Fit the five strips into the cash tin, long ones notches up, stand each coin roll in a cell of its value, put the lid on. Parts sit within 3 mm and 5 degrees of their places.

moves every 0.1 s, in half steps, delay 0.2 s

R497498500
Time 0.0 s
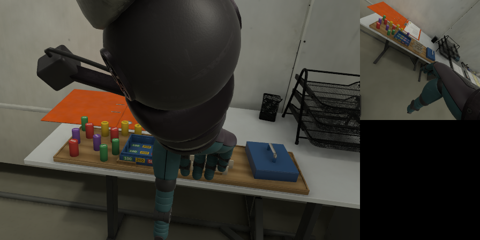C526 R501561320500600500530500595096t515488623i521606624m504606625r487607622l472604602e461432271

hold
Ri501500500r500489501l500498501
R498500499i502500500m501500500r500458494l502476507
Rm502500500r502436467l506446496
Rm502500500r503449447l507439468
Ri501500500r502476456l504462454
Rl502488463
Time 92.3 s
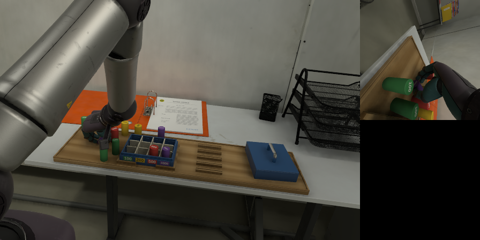C526 R444627460511583555402500520021t515528625i524565625m507564625r490540566l479539559e474511377

Rt500505498i500498499m500499499
Rt501512497i499496499m500498498r500500498l500500498
Rt501517495i499493498m499496497r500500497
R500494500m499494497l501500497
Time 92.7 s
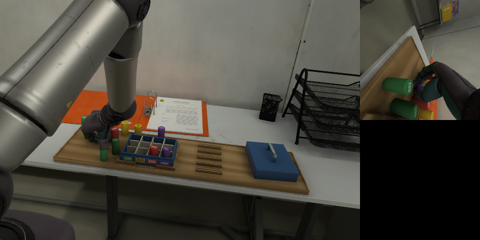C526 R444627460511583555402500520020t515528624i524564625m507561625r490540566l479539559e474511377

R500474500i499492498r500500497
R500450500498500501500m500494498r500500497l501501498
R500436500493504507500l500500498
R500436500483508515500t502512497i498490497r500500497l500500498
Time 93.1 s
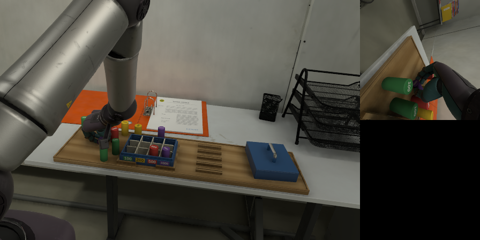C526 R444625460511583555402500520016t515531624i524564626m506561624r490540562l479539556e472508376

R501444502475514520500t501506499i499495499m500498500l500500498
R503454501470518523500t500503500m500498500r500501497l500501498
R503460501468518524500t499493504i501501502m500500502r500500507l500499506
R501472502475512517500t499494503i501500501m500499502l500499506
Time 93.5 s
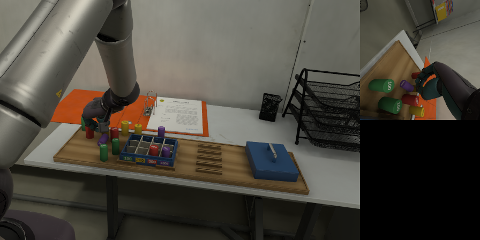C526 R444615460507589546404494526000t516543621i522555624m506555623r490540559l479540554e464502374

R500484500t499497503i501498501m500499502
Rt500502501i500496501m500496501
Rt500504500i500496500m500496500
Rt500502499i500498499m500499499
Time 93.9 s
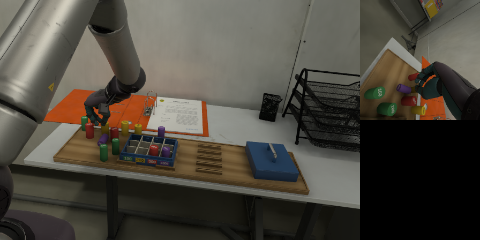C526 R444611460501594534406489533001t515539624i524555625m506554625r490540566l479539559e461502375

R499498503498504501500t500503499i500499499m500499499r500500499
R499494514492514502500t500496500i500506500m500506500
R500492526484526505500t500486501i500514501m500514501
R500490535480532505500t500481500i500518500m500519500
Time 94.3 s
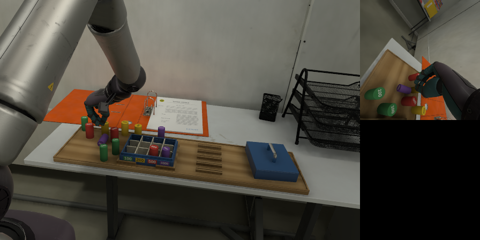C526 R444610460501594533407489534000t515541624i524553625m506552625r490540566l479539559e461502375

R498492539478534506500t500485500m500514500
R498496539478536506500i500507500
R500498538478536506500
R500502538478536506500
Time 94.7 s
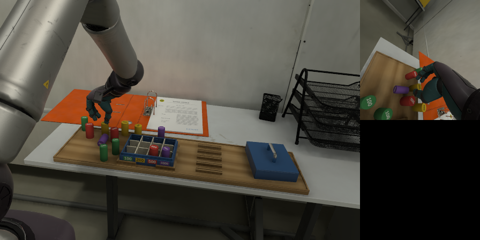C526 R444609466502598521415491552032t515524624i524570625m506570625r490540566l479539559e454504379

R500504538478536506500
R500508538480536505500
R499510533482532504500
R499506522488522503500
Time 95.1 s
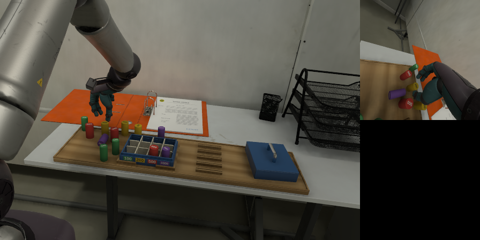C526 R444610472501600507429496570035t515522624i524571626m506571625r490540566l479539559e447508383

hold
hold
hold
hold
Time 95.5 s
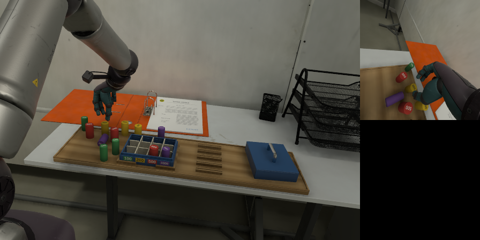C526 R444611476500600500438500578035t515522624i524571626m506571625r490540566l479539559e444510386

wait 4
R503500498
hold
hold
hold
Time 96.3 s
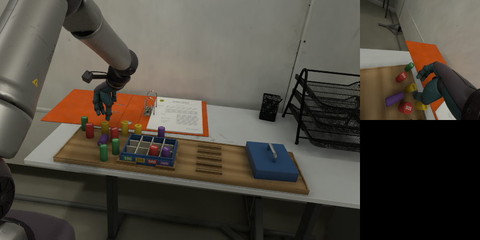C526 R444611476500600500438500578035t515522624i524571626m506571625r490540566l479539559e444511386

R502518496501500502500
R504536495
R504546495e518524515
R503542498
R502526499
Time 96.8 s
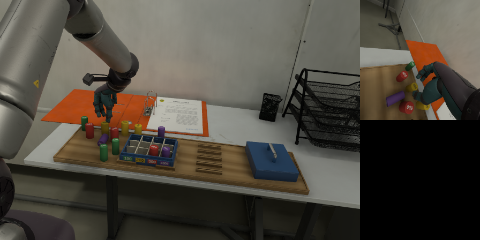C526 R444615475500600500438500578035t515522624i524571626m506571625r490540566l479539559e446513387

R499512498
hold
R501500497
hold
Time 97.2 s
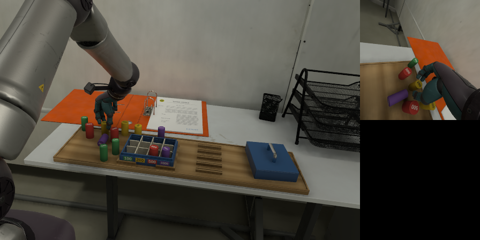C526 R444620475500600500438500578035t515522624i524571626m506571625r490540566l479539559e447515388

hold
Rt500505500i500494500m500495500
hold
Rt500505500i500494500m500495500
Rt500504500i500494500m500495500
Rt500504500i500494500m500495500
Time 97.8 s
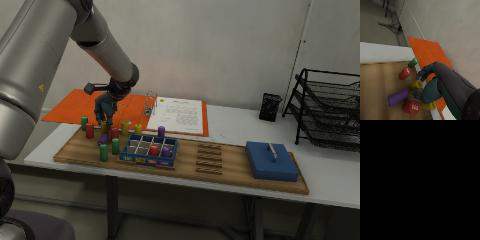C526 R444620475500600500438500578026t515526624i524566626m506567625r490540566l479539559e447515388

Rt500504500i500494500m500495500
Rt499500500i500498499m500499500
Rt500505499i499496499m500498499
Rt501511497i499495498m500497498r500500497l500500498
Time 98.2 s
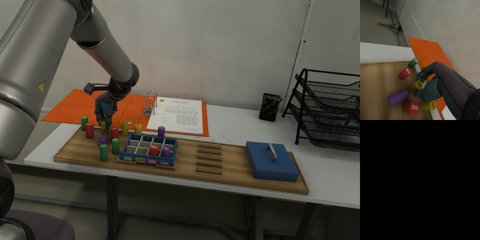C526 R444620475500600500438500578020t515528625i524562626m506563626r490540566l479539559e447515388

Rt502515496i499493498m500495498l501500497
R502484499t502513496m500495498
R502456499t502513497i498492498m500494498r500500497l501501497
R508428490
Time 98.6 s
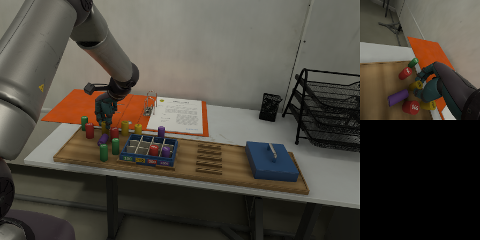C526 R444620475500600500438500578018t515529624i524562626m506563625r491540563l479539558e447515388

R520408479r500500497l500500498
R539416457r499500497l500500498
R565442437e529446452
R580472420500500500500r500501498l500501498
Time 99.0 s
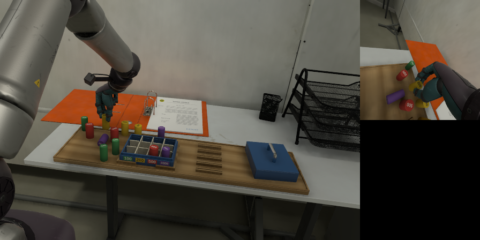C526 R446608474500600501438499578018t515529624i524562626m506562625r491540560l479540554e446506382

R589490412
R590496410
R588498411i499492497r499501499l500501499
R584500416500500500500
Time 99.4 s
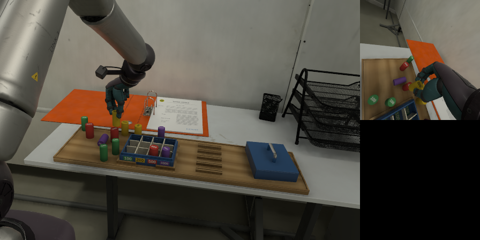C526 R460603460500600501438499578018t515529624i524562626m506562625r491541558l479541552e453499374

R578500424
R566504436t501514496r500501499l500501499
R552510447500500500500
R534512463
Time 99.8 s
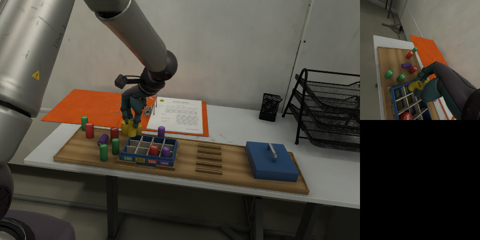C526 R474603447500600501438499578018t515529624i524561626m506562625r490541557l478541552e459495369

R518508480
hold
hold
hold
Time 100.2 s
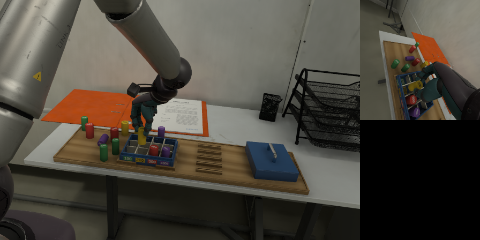C526 R480605441500600501438499578018t515529624i524561626m506562625r490542556l478542551e462495368

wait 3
R499520498501500497500e510508505
R497542499501500494500e513516513
R496560498e517524520
R497560499500500496500e516528523
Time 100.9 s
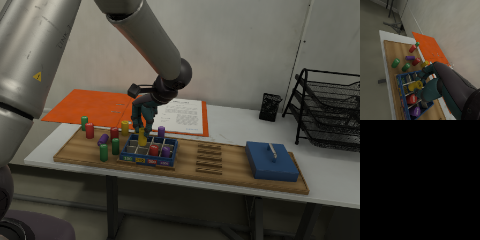C526 R480607441500600501438499578018t515529624i524561626m506562625r490542556l478542551e463496368

R499550498
R501538497
R499522498
R499510498t503514496r500501499
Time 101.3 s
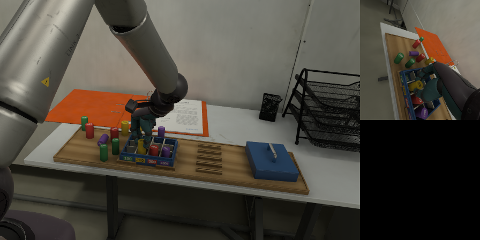C526 R479617441503600501438501578018t515529624i524561626m506562625r490542556l478542551e465500372

hold
hold
hold
hold
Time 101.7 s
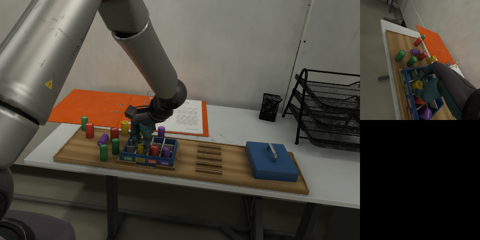C526 R479619441503600501438501578018t516529624i524562626m506562625r490543556l478542551e466501372

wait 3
R499500498t501507498i499496499m500497499
Rt499500500i500499500m500499500
Rt500498500i500502500m500502500
Rt500496500i500504500m500505500
Rt500494500i500510500m500508500r500499502l500499501
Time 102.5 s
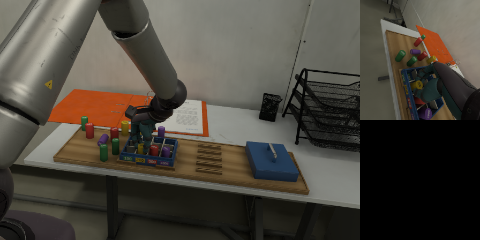C526 R479619441503600501438501578021t515527625i524562626m506563625r490543555l478542551e466501372

Rt500494500i500508500m500507500r500498506l501498505
R499498498t500498500i500505500m500504500r500499504l500499503
Rr500497504l501498505
R499484498i500499500r500499505l500500503
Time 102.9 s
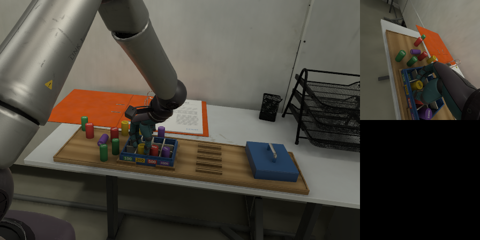C526 R479619441503600501438501578034t515522624i524571626m506571625r490541560l478541554e466501372

R497456499
R478442506501500502500l500500502
R443444518499500503500r500500502
R415464526
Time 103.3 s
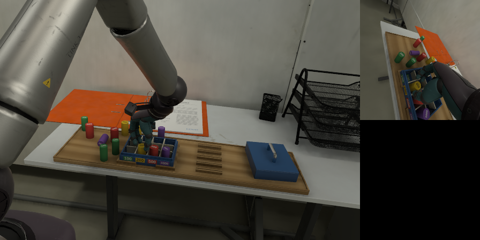C526 R478614441503600501438501578033t515523624i524570626m506571625r490540565l478540557e464498370

R406482530499500503500r500500501l500500501
R416498528499500503500
R432510523l501499501
R456514515499500503500
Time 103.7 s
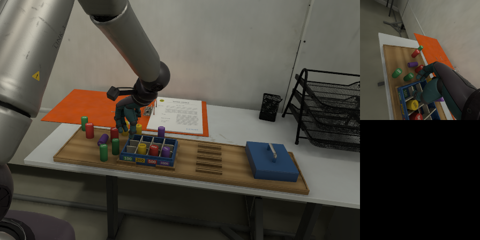C526 R464610446501600501438500578033t515523624i524570626m506571625r490540566l478540559e456496370

R476508507e501506506
R491502501
hold
hold
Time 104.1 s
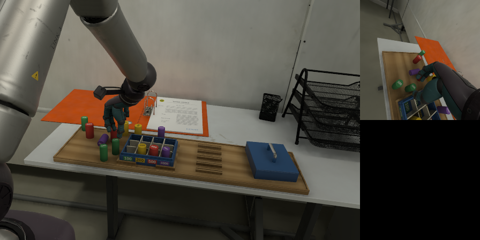C526 R458611448500600500438500578033t515523624i524570626m506571625r490540566l479539560e455497372

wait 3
R501518497
R501536497
R501546497
R502542499
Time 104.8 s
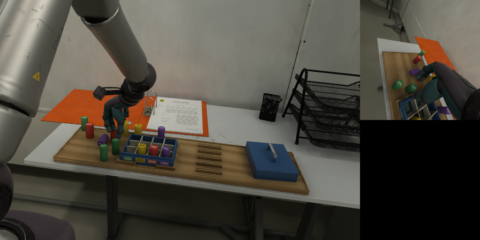C526 R458613448500600500438500578033t515523624i524570626m506571625r490540566l479539560e456498373

R502526499
hold
R499502498
hold
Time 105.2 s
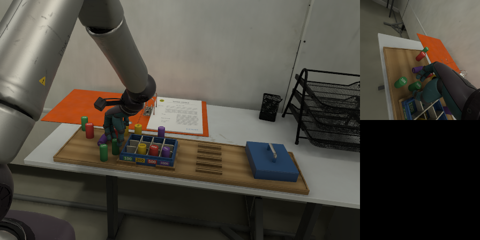C526 R458620448500600500438500578033t515523624i524570626m506571625r490540566l479539560e457501376

hold
Rt500505500i500493500m500495500
hold
Rt500505500i500493500m500495500
Rt500505500i500493500m500495500
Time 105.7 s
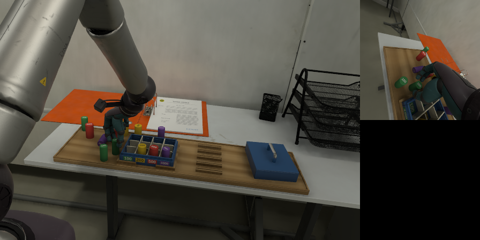C526 R458620448500600500438500578026t515526625i524565626m506567625r490540566l479539560e457501376

Rt500505500i500493500m500495500
Rt500502500i499493499m500495500
Rt500499500i499498499m500495500
Rt500503499i499496499m500499500
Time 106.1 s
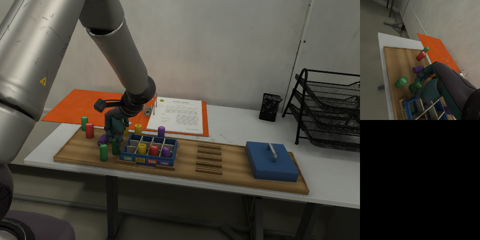C526 R458620448500600500438500578018t515528625i525560627m506562626r490540566l479539560e457501376

Rt501510498i499495499m500499499r500500499l500500499
R501500497t501515496i499493498m500497498r500500497l500500497
R501486497t501513497l501500497
R501460497i499492497r500500497
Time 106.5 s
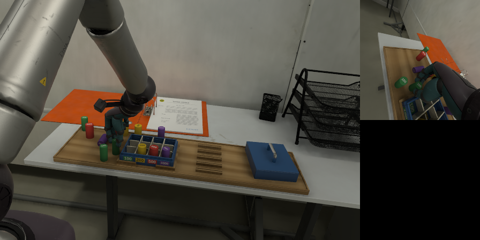C526 R458620448500600500438500578016t515529625i524559626m507561626r490540565l479539558e457501376

R507432496r500500497l501501497
R515410491503500501500t502511497
R532416483i498493498r500500497
R552440473r500500497l500500498e511472465
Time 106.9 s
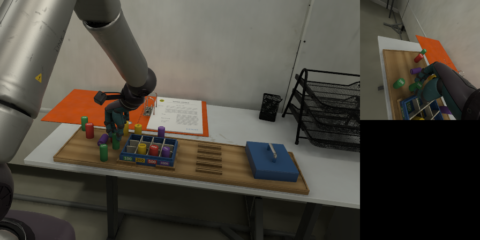C526 R459611448500600501438499578016t514529625i525558626m507561625r490540561l479540555e455496371

R558474469
R555500471500500500500
R539510479r500501498l500501498
R520508487
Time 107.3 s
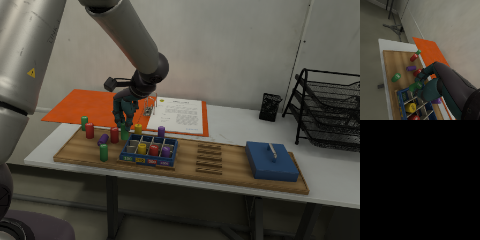C526 R468604443499600502438498578016t514529624i525559626m507561625r491540559l479540553e457493366

hold
Rt503511498m499495498r499501499l500501499
hold
hold
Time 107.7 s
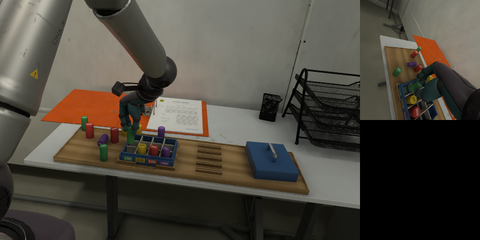C526 R470605442499600502438498578016t514529625i525559626m507561625r491540557l479541551e458493367

Rt502511497m500496498r500502499
hold
hold
R499520498499500498500
